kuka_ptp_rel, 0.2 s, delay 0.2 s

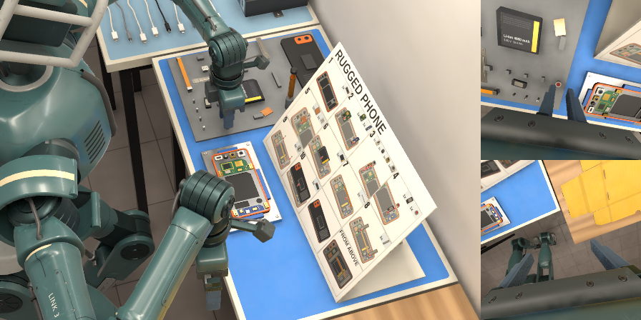R joints 104 81 -73 128 -68 113 -128, 300 -328 253, 0 0 -100, 0 -100 0, 110. L joints 76 46 -85 116 79 -90 79, 397 160 49, -1 -1 -100, 16 -99 1, 21. Torso joints 341. Base. Camera 233 -949 1360, 11 60 -79, 99 -14 2

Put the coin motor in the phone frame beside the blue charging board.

L: PTP_REL {A1 -0.02, A2 0.09, A3 0.00, A4 0.03, A5 -0.01, A6 0.03, A7 -0.05}
